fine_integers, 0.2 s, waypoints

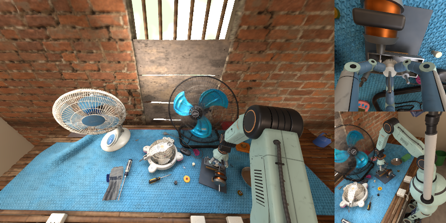R 470 -132 801, -1 0 -100, 68 73 -1, 22, tips 0 -20 131, 16 8 131, -17 9 131. Base. Camera 57 211 1569, 80 1 -60, 1 -100 0
47008,-13150,80105,-11462,-29155,31,2182,0,-1956,13146,1598,849,13124,-1703,860,13142,0,0,0

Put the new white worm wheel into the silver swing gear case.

47011,-13151,78805,-11477,-29174,22,685,0,-1324,12782,761,419,12631,-783,298,12550,0,0,0
